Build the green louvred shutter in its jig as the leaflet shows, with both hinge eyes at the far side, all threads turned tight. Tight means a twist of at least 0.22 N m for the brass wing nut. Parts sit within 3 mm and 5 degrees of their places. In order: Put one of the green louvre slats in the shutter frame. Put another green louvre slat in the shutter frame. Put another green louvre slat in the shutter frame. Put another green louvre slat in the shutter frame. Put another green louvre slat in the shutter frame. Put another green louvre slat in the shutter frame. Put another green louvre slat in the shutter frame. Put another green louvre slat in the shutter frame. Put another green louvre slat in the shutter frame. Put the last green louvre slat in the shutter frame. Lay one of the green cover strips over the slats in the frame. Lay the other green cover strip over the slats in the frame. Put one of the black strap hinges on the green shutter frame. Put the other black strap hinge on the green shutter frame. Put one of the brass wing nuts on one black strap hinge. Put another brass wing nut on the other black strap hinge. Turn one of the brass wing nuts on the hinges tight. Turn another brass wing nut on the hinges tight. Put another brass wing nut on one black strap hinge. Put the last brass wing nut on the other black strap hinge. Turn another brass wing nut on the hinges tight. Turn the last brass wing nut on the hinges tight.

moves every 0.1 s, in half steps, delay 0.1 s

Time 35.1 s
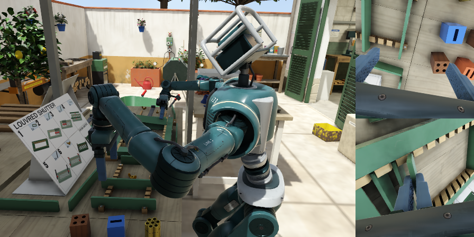C520 R476623598489576436500436424007e555575617 L450596416500600500500500400110e499564364

R502512489501494491500
R500512488500492488500
R500520486498492492500
R498526480499494494500
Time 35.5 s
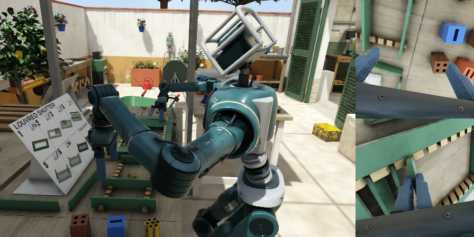C520 R476626595497576436499435424007e551576616 L449596416500600500500500400110e499564364

R498524480
R499520483
R499510490
R499502497
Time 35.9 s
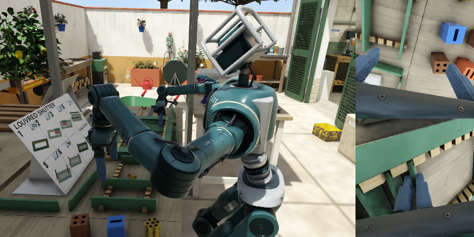C520 R475631592499576435500435424007e549578615 L450596416500600500500500400110e499564364

R500500500
hold
R500500500500500500510
R500500500500500500509
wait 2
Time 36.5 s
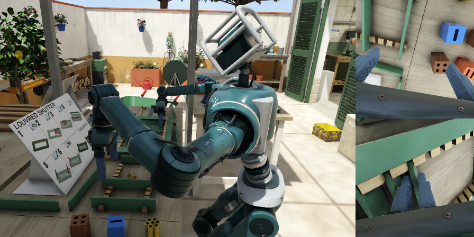C520 R475631591499576435500435424016e549578615 L450596416500600500500500400110e499564364

hold
R499498502
R500496504
R500490507
R501484513
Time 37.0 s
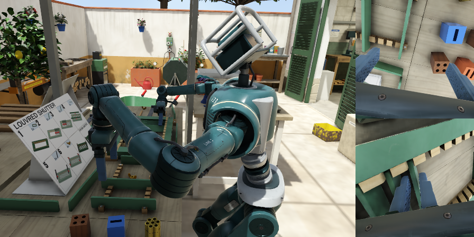C520 R475630592499576435500435424016e549578615 L449596416500600500500500400110e499564364

R500474522501502498500
R503464533503506495500e499480502
R509456546509516489500e504472505
R515452559517528480500
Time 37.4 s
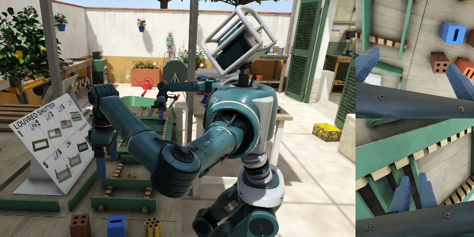C520 R476624598499577437495437423016e549576615 L449596416500600500500500400110e499564364

R523460572525542471500
R528472579530552467510
R530484583532560468500
R529492585533562471500
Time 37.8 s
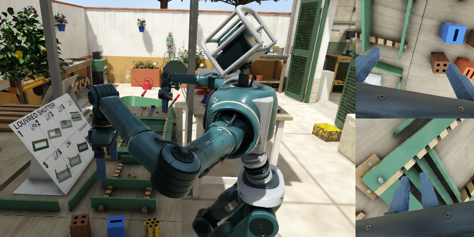C520 R481616614499589454456458421023e553570617 L450596416500600500500500400110e499564364

R531496586532564475500
R531500586533566478500
R529504585534568484500e522486502
R528508582534566488500
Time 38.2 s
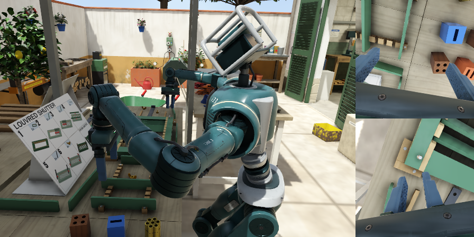C520 R488616633499598478416488447026e558567617 L450596416500600500500500400110e499564364

R526512571528556494500
R520514555521546497500
R512510534514528497500
R505506515507512500500
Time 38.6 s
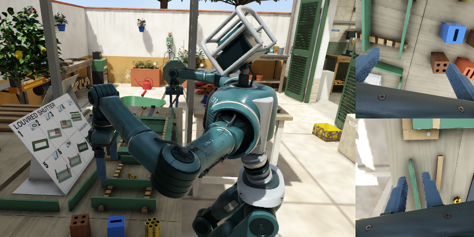C520 R493618647500600497401499484026e562566618 L450596416500600500500500400110e499565364

R501504506
hold
hold
hold
R501508503500500500492
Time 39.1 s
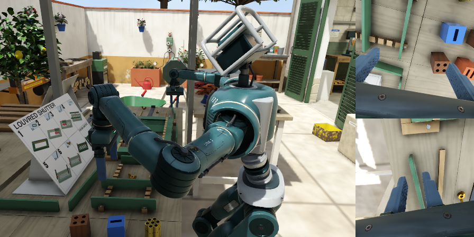C520 R494619648499600499401499486026e562567618 L449596416500600500500500400110e499565364

R502518508500502500500
R502532511
R501540513
R501540510500502500500
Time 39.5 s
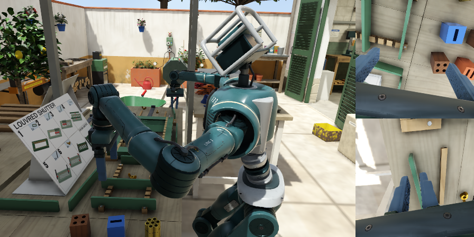C520 R494623650499600499401499487018e562568618 L450596416500600500500500400110e499565364

R500534507
R501522503
R500514500
R500506500
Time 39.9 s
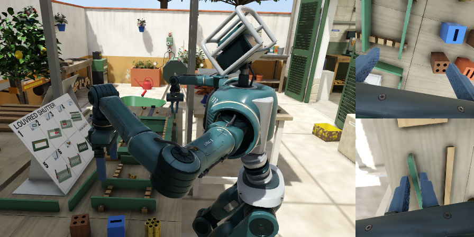C520 R494630652500600499401499488018e561570618 L449596416500600500500500400110e499565364

hold
R500500500500500500482
hold
hold
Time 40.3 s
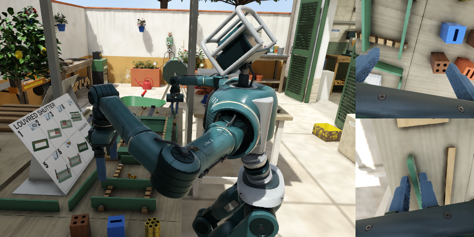C520 R494631652499600499401499488013e561570618 L450596416500600500500500400110e499565364

hold
hold
hold
R500492500
R500480500
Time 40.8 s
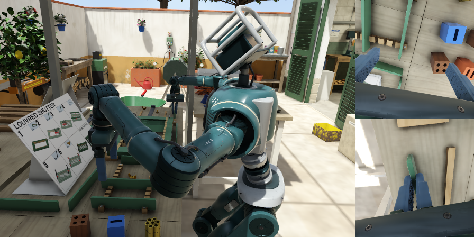C520 R494631651499600499401499488007e561570618 L450596416500600500500500400110e499565364

R500456500
R499438497500496500500
R495428482494486501500
R487428461487474501500e495478497
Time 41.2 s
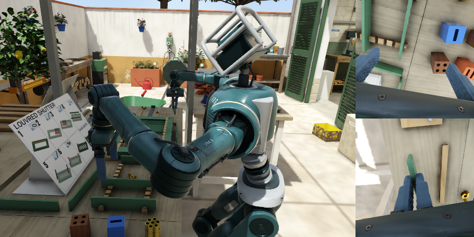C520 R494620651499600498401499486007e562568618 L450596416500600500500500400110e499565364

R480446435480458506500e491482499
R474466415472444511500e494494498
R470486405469436516500e491504499
R469496400468434520500e494504498
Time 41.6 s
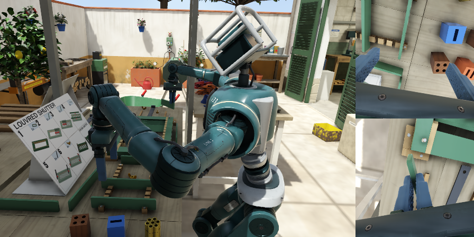C520 R489610635496598481413487453007e561565618 L450596416500600500500500400110e499564364

R468500397469434526500
R467504399471434531500
R469512400470436536500
R468520401469440537500
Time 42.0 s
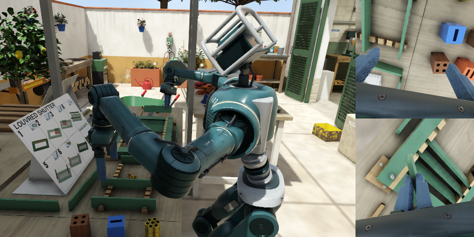C520 R483610616493591459445462425007e559567618 L450596416500600500500500400110e499565364

R471530411475450536500
R476536426479460534500
R485530453485474524500
R493522474491486514500
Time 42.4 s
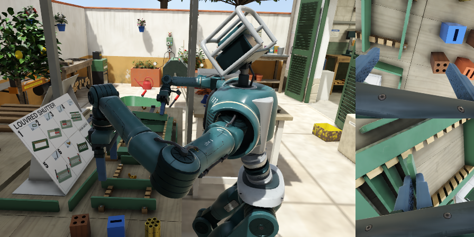C520 R477615597490579439491438422007e557572617 L449596416500600500500500400110e499565364

R498512489
R499504497
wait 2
R500502500
R499506497
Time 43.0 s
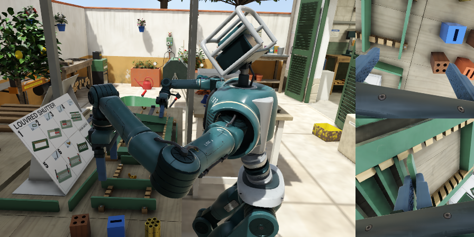C520 R476618593489576435499435424007e556574617 L450596416500600500500500400110e499565364

R499514490502498501500
R501518484
R502520482
R504520483498500499500
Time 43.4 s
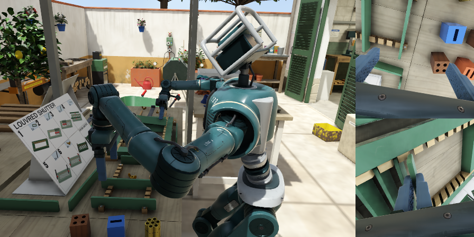C520 R476621591489576436500436424007e556574617 L449596416500600500500500400110e499565364

R503518488499496494500e489498498
R501514491500494493500
R501514491501492491500
R499516487501492491500
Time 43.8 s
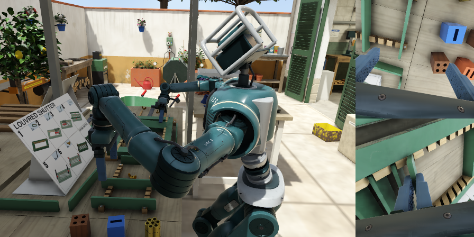C520 R476624588492576435500435424007e554575617 L449596416500600500500500400110e499565364

R499522483502494494500
R498526480
R499522483
R499516487
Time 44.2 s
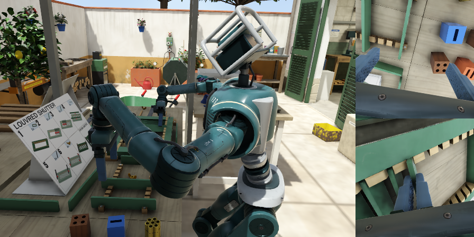C520 R475628585499576435500435424007e550576616 L449596416500600500500500400110e499565364

R499508494
hold
hold
R499500502500500500510
